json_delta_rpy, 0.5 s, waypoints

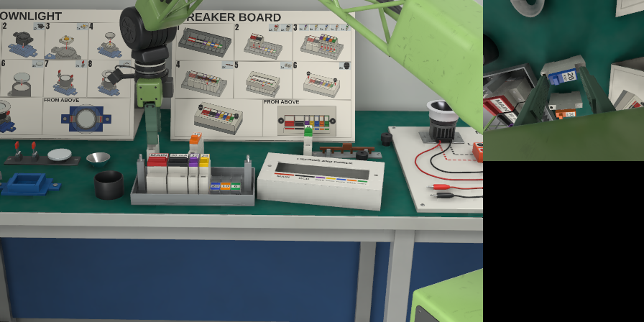R 1064 210 53, 0 0 -100, 89 -45 0, 55. Base. Camera -426 755 744, 81 -41 -43, -45 -89 0

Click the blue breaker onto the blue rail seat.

{"arm": {"position": {"x": 0.0, "y": 0.0, "z": -6.0}, "rotation": {"roll": 0.1, "pitch": -0.5, "yaw": 0.0}, "grip": 0.32}, "base": {"forward": 0.2, "left": -0.2, "turn_left": 0.0}}
